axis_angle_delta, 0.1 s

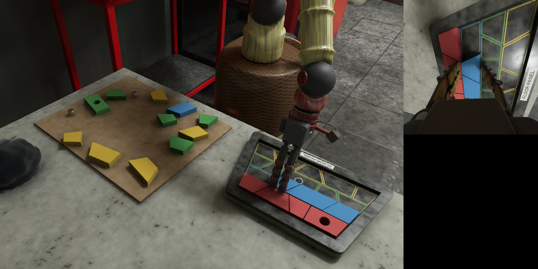R 517 391 54, 23 2 -97, -97 -7 -23, 60. Base. Camera 1138 609 709, -60 -49 -64, -65 76 2

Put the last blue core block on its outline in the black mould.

position: -0.1 -0.6 1.8; rotation: -0.12 0.23 0.97 1.3
base: 0.0 0.0 0.0
